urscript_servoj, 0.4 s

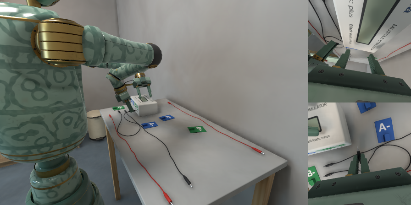R joints 90 2 -112 97 -146 97 -82, 428 15 66, 31 -14 -94, -41 -91 0, 9. L joints 83 15 -92 48 -79 87 -117, 558 35 116, -26 -61 -75, 92 -40 0, 56. Torso joints 337. Base. Camera -81 -712 400, 65 69 -32, 72 -70 -3
servoj([1.5755, 0.0295, -1.9534, 1.6919, -2.5535, 1.6896, -1.4333]) # right
rq_move(235) # right
servoj([1.4483, 0.2578, -1.6082, 0.8297, -1.3713, 1.5176, -2.0401]) # left
rq_move(125) # left
set_torso([0.337])
set_base([0.000, 0.000, 0.0000])

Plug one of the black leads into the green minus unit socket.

servoj([1.5710, 0.0135, -1.9511, 1.6634, -2.5478, 1.6739, -1.4533]) # right
rq_move(255) # right
servoj([1.4486, 0.2583, -1.6079, 0.8294, -1.3711, 1.5178, -2.0411]) # left
set_base([0.000, 0.000, 0.0002])
